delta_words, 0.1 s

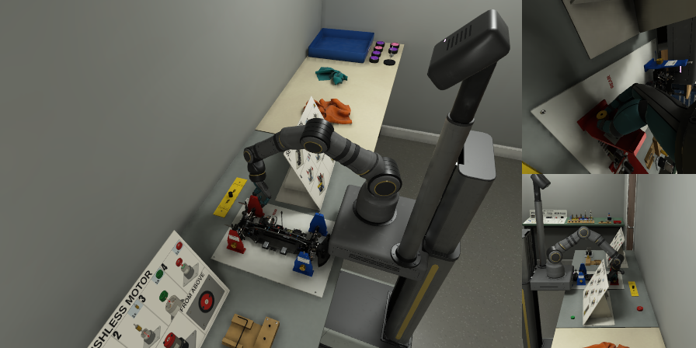R -80 1017 909, -51 82 -25, 84 41 -36, 4, tips 12 27 104, 13 52 105, 6 36 56. Base. Camera 1066, -4 68 73, 100 6 0

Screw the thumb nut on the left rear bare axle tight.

R away 1 tipnear 8 tipright 19 close 4t502521491i503481492m500500499 B500500500
